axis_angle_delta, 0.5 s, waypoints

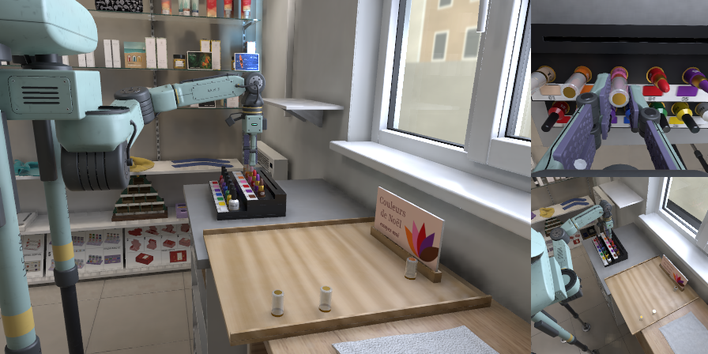R 610 429 132, 0 0 -100, 1 -100 0, 19. Base. Camera 390 -801 402, 21 95 -25, 98 -21 2

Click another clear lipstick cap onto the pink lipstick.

position: 0.0 0.0 -1.3; rotation: -0.38 -0.91 0.18 0.1; gripper: 1.0
base: 0.0 0.0 0.0
